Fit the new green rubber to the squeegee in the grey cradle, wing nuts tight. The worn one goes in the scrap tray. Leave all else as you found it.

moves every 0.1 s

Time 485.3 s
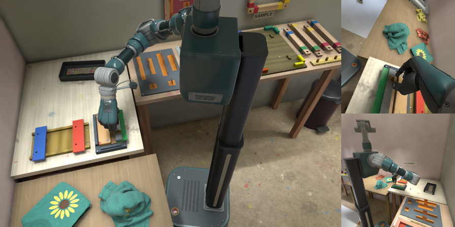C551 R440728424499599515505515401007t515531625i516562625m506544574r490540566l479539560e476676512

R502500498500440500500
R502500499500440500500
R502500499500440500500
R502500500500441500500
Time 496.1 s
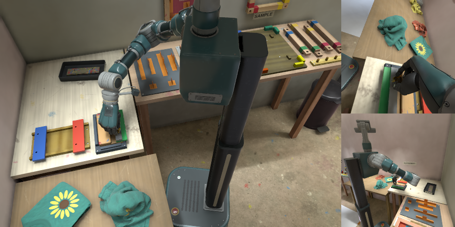C551 R440734424503599514482515403007t514532624i515563626m506544574r490540566l479539560e477678513

R500500499500557500500
R500500499500559501500i500498499
R500500500501560501500
R500497500501553501500
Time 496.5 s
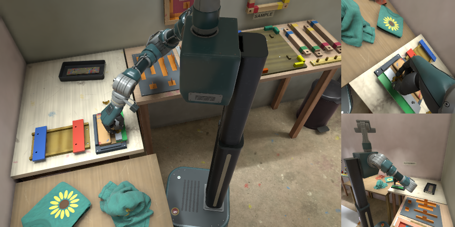C551 R440735424512599507417514446007t515531624i515563625m506544574r490540566l479539560e487689510

R500488499501525501500
R501481499501494501500t500504499i500497499
R501483499501466500500t500509498i501494499m500499497r500501498l501501498e484474519
R502492498501449500500t500509497i501493498m500500497r500500497l501500497e481466523
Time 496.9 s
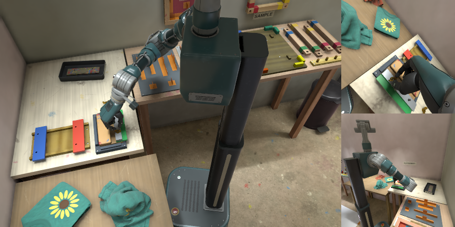C551 R440729424511599509420514442000t516537623i516558624m506544573r490541565l479539559e486688509

R501497498500442500500t500508498i501493498m500500497r500500497l501500497
R502498498499440500500t499493502i499505502m500500502r500500502l500500502
R502498498499440500500m500500502r500500502l500500502
R502499498499440501500i499507502m500500502r500500502
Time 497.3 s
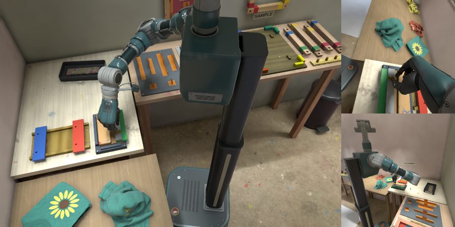C551 R440728424502599515489515402004t515533624i516561625m506544573r490540565l479539559e477675514

R502500498500440501500m500500501r500500501
R502500498500440500500
R502500499500440500500
R502500499500441500500
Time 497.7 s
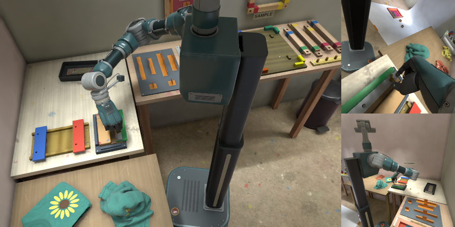C551 R440728424490599510566514426006t515532625i516562625m506544574r490540566l479539559e466670506

R503500500500441500500
R502500500500440500500e474486467
R501500500501440500500
R501500500501441501500
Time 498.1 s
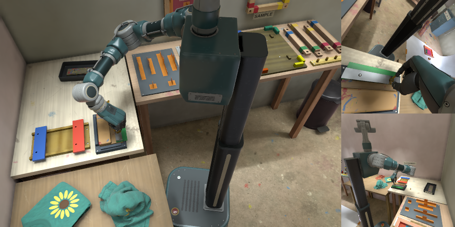C551 R440728424486599500599514499006t515531625i516562625m506544574r490540566l479539559e456665493

R501501500500441501500e483487472
R501504500500444500500
R500512500501457500500
R501519499501476500500
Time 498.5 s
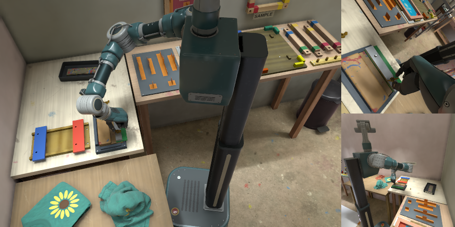C551 R440731424489599492578514562006t515531625i516562625m506544574r490540566l479539559e450662484

R501516499500505500500
R501507499500529500500
R501501499500547500500e510510517
R501500498500556500500
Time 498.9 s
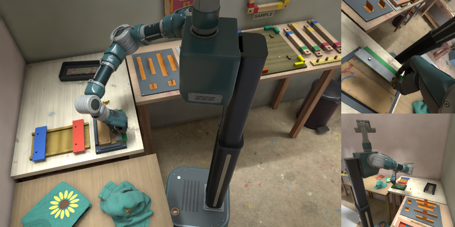C551 R440734424487599497596514524007t514531625i516562625m506544574r490540566l479539559e453666486

R501500498500559500500
R501499498500559500500t501500500
R500499498500559500500
R500500499500560500500t502500500
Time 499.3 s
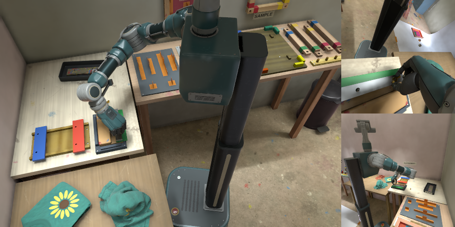C551 R440735424489599509582514445007t514531625i516562626m506544574r490540566l479539559e461671497

R500500499499560500500
R500499499499559500500
R500499499500559500500t503500500
R500500499500559500500
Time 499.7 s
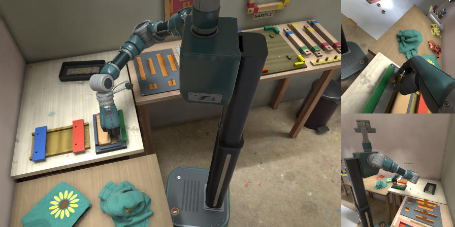C551 R440735424499599514515514402007t514531624i515563626m506544574r490540566l479539559e472675509

R500500499500559500500i499499500
R500499499500559500500
R500499499500559501500
R500500499500560501500i500498499
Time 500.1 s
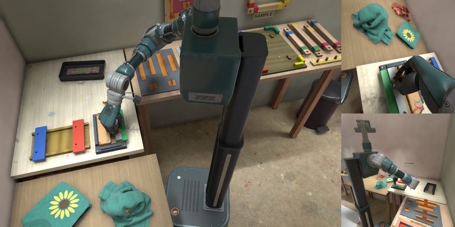C551 R440735424510599511438514423008t516531624i515563626m506544574r490540566l479539559e483682513

R500500499501560501500
R500500500501555500500
R500499500501535501500t501501499
hold
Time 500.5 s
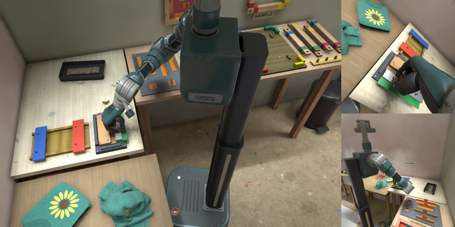C551 R440735424513599503405514473007t516531624i515563625m506544574r490540566l479539559e490694505

Rt500501500
hold
R501497499500498500500
R501488499500491500500t499500500i500498500
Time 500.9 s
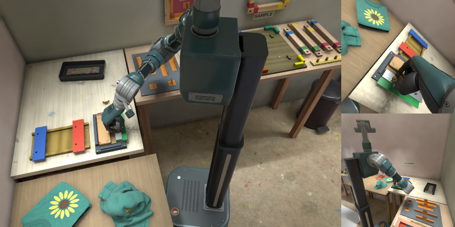C551 R440734424513599504405514472007t516531624i515562625m506544574r490540566l479539559e490694504

R501481499500480500500
R501484498500463501500
R502493498499450502500i500501500
R501498499498444502500
